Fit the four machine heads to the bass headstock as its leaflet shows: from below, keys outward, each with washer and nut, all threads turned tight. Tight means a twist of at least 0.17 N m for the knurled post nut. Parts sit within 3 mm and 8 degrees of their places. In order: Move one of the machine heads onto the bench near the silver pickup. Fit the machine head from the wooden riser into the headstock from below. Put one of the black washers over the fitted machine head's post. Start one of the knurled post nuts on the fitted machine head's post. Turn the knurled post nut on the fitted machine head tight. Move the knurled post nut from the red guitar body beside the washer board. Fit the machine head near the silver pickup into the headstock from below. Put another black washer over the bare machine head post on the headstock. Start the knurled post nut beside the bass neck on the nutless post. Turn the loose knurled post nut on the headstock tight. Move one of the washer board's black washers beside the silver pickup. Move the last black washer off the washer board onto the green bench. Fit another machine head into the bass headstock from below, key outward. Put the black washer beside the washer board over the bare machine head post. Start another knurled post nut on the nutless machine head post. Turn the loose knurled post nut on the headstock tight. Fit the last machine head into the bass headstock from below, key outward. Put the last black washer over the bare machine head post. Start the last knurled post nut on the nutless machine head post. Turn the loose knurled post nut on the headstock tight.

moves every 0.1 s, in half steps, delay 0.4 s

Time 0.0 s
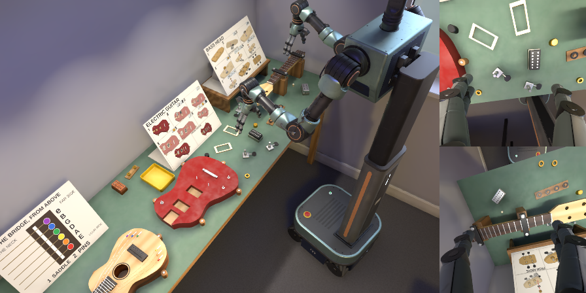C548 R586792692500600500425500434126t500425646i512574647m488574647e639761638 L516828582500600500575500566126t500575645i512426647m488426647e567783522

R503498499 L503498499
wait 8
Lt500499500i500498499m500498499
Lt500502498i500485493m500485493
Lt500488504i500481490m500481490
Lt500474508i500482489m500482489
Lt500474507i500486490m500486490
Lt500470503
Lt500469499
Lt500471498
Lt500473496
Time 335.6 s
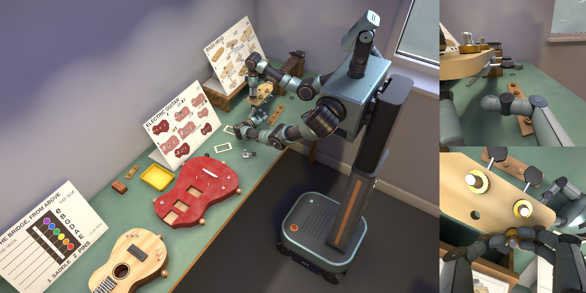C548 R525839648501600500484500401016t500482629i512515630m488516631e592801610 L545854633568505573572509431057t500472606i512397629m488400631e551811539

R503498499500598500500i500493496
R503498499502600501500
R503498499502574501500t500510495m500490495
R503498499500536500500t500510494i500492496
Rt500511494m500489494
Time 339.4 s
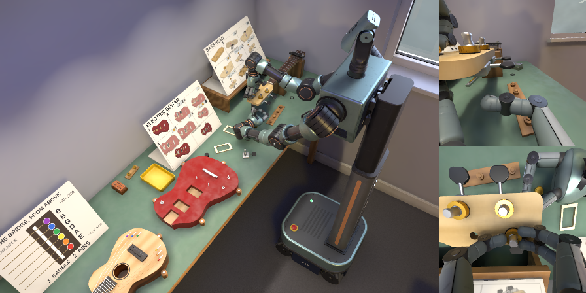C548 R526839648501600500433501426016t500482629i512515630m488516631e593801610 L545854633569505573572509431057t500472606i512396628m488400631e551811539

Rt500512494
R502500501500502500500
hold
hold
R500498500t500508496i500494497m500493497
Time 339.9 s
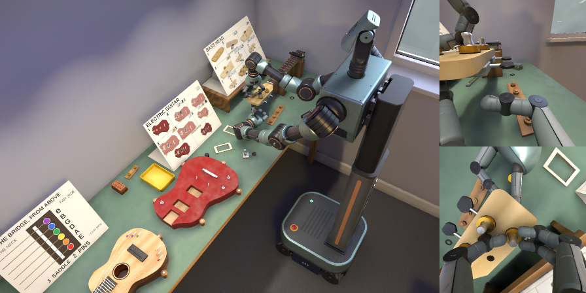C548 R525839648500600500400500492016t500482629i512515630m488516631e593802609 L545854633569505573572509431057t500472606i512396628m488400631e551811539

R501498498500492500500t500502499i500498499m500498499
R502498501500452500500t500499500i500501500m500501500
R503498499500408500500t500497500i500503500m500503500
R503498499500388500500t500496500i500504500m500504500
R501498498500384500500m500504500
R503496499500384500500i500503500m500503500
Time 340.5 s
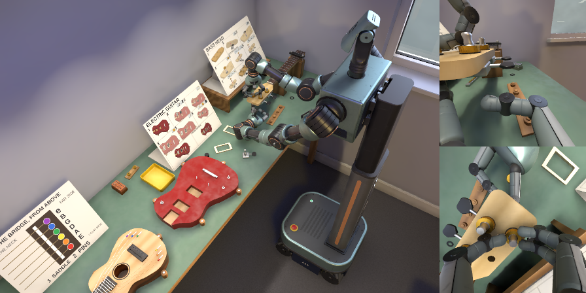C548 R525839648501600500400501492016t500482629i512515630m488516631e592801610 L545854633569505573572509431057t500472606i512396628m488400631e551811539

R503496497500382500500
R503496497500382500500
R501496496500384500500
R503496499500416500500
R503498499500458500500
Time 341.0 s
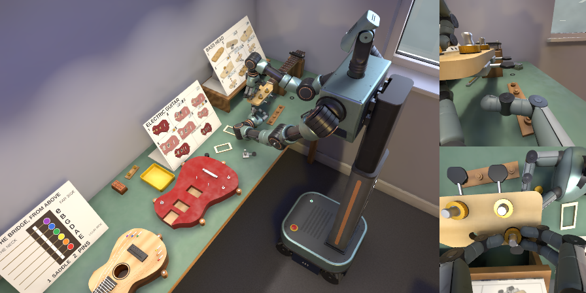C548 R525839648501600500448500415025t500478629i512520630m488520631e592801610 L545854633569505573572509431057t500472606i512397628m488400631e551811539

hold
hold
Rt500502500i500499500m500499500
R503496497500496500500t500506500i500495500m500495500
R503496497500494500500
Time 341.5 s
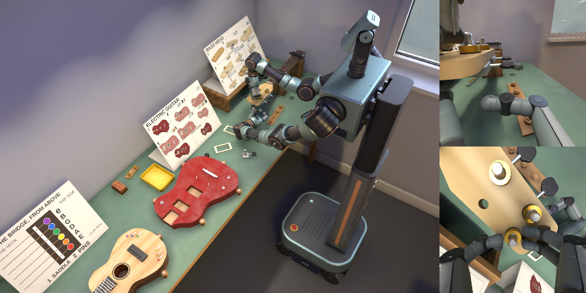C548 R525839648501600500527500404026t500478629i512521631m488521631e592801610 L545854633569505573572509431057t500472606i512397628m488400631e551811539

R501498498500496500500i500495500m500495500
R501500496500504500500t500499500i500500499m500500499
R503500497500540500500t500503498i500497498m500497498
R503500497500576500500t500509494i500493496m500493496
R503498497502594501500t500515491i500489494m500488494
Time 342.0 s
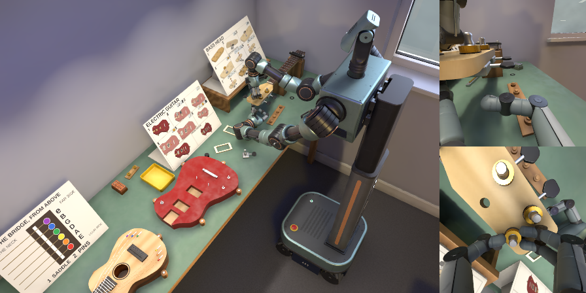C548 R525839648501600500530500405018t500482629i512517631m488517631e592801610 L545854633569505573572509431057t500472606i512397628m488400631e551811539

R503498497502600501500
R503498497500598500500t500515492i500487495m500487494
R503498497500600500500
R501500498502598501500
R501500498502602501500i500488494
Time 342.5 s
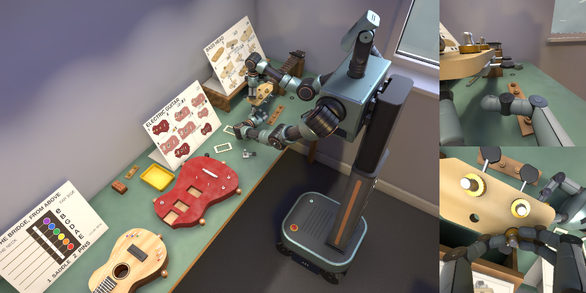C548 R525839648501600500477500403016t500482629i512516630m488516630e592801610 L545854633568505573572509431057t500472606i512397628m488400631e551811539

R503500499500600500500t500513492i500489495m500489494
R503500499500592500500t500513493i500490495
R503500499502560501500t500512493
R503500499502524501500m500490494
Ri500491496m500490495
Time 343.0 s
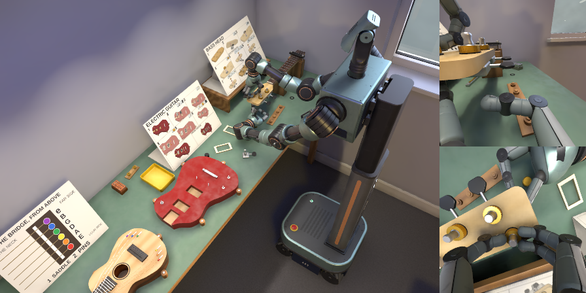C548 R525839648501600500409501459016t500482629i512515630m488515630e592801610 L545854633569505573572509431057t500472606i512396628m488400631e551811539

Rt500511494
Rt500509495i500493497m500492496
Rt500503499i500497499m500497499
R503498499500490500500t500499500i500501500m500501500
R503498499500452500500t500498500i500502500m500502500
R503500499500410500500t500496500i500504500m500504500
R501500498500390500500t500496500i500504500m500504500
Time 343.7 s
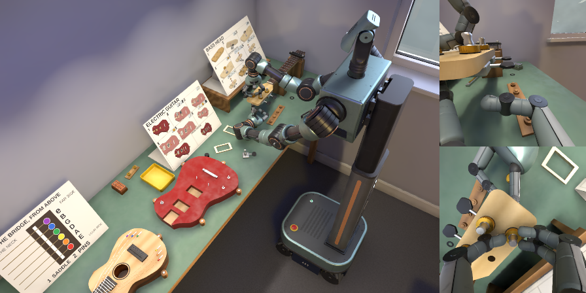C548 R525839648500600500400500494016t500482629i512515630m488515630e593801610 L545854633569505573572509431057t500472606i512396628m488400631e551811539

R501496498500386500500m500504500
R503494499500386500500t500499500
R503496497500384500500i500501500
R503498497500384500500
R503496497500382500500
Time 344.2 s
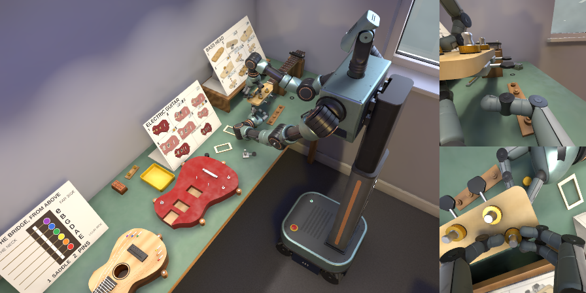C548 R525840648501600500418500443023t500478629i512519630m488518631e593802610 L545854633569505573572509431057t500472606i512396628m488400631e551811539

R503496499500414500500
R501496498500460500500
hold
hold
R503498497500500500500t500502500i500499500m500499500
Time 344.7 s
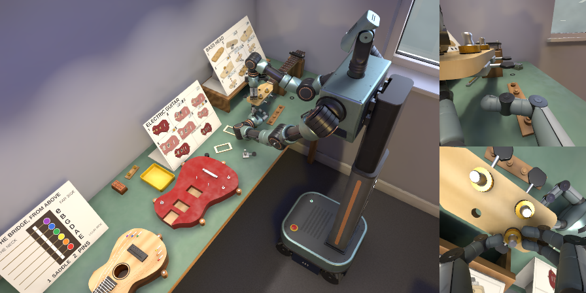C548 R525839648501600500510500400027t500477629i512521631m488521631e593801610 L545854633569505573572509431057t500472606i512396628m488400631e551811539

R503498497500496500500t500506500i500495500m500495500
R503498497500492500500
R503498499i500495500m500495500
R503500499500506500500t500498500i500498500m500498500
R503500497500540500500t500502498i500497499m500497499
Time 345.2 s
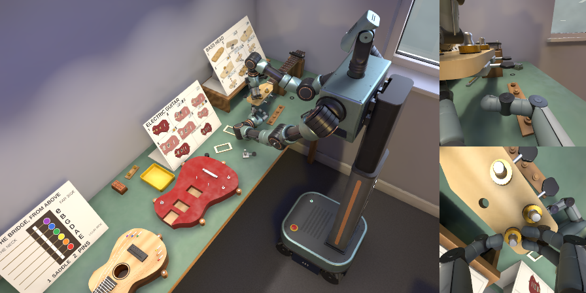C548 R525839648501600500528500404025t500478629i512520631m488520631e592801610 L545854633569505573572509431057t500472606i512396628m488400631e551811539

R503500497502576501500t500509495i500493496m500493496
R503498497502594501500t500513493i500491495m500491495
R501498498500600500500t500509495i500493496m500493496
R501498498500600500500t500511495i500491496m500491496
R501498498502598501500
